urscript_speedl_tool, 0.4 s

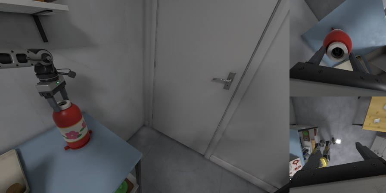R 466 34 92, 0 100 0, 96 0 -28, 110. L -392 294 424, 0 100 0, 15 0 -99, 76. Base. Head 16 31. Camera 563, 0 52 86, 100 0 0

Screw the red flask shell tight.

speedl(in_tool([0.000, 0.000, 0.000, 0.00, 0.00, 0.00]), a=5) # right
rq_move(0) # right
speedl(in_tool([-0.001, 0.001, 0.000, 0.00, 0.00, -2.07]), a=5) # left
rq_move(78) # left
set_base([0.000, 0.000, 0.000])
set_head([0.00, 0.00])
